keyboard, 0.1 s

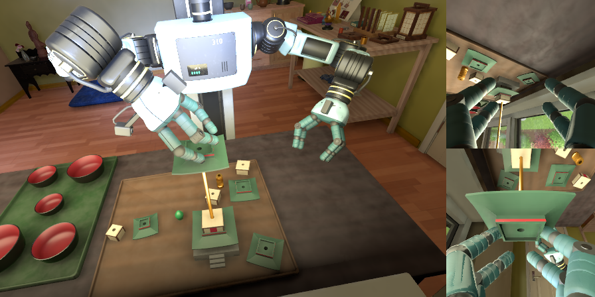R -53 244 339, 60 80 5, -10 1 100, 46, tips 18 -31 131, 19 32 131, -19 16 128, -19 -16 128. L 200 398 477, -45 79 -42, 68 0 -73, 62, tips 18 39 131, 19 -40 131, -19 -39 131, -19 38 131. Base. Camera 567, -5 62 79, 100 8 0

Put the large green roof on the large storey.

R> a1 f13 x15 thumb 0 -2 1 index 0 3 1 middle 0 3 1 ring 0 -2 1 L> x1
